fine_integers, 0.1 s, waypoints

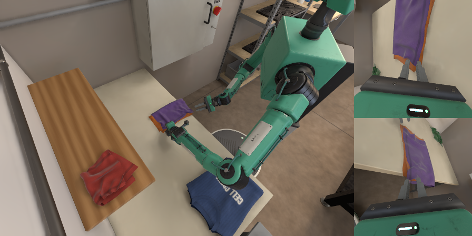R 438 18 822, 82 29 -49, 57 -39 73, 20. L 592 251 827, 52 -52 -67, -55 39 -74, 19. Base. Camera 405 824 1776, 13 -57 -81, -96 -29 5
43765,1844,82166,19416,15183,13743,1990,59153,25135,82685,-11552,23860,-11118,1881,0,0,0

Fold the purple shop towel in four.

41696,1318,83362,19343,15041,13902,2016,57690,26278,84117,-11613,23927,-11062,2181,17,-17,1
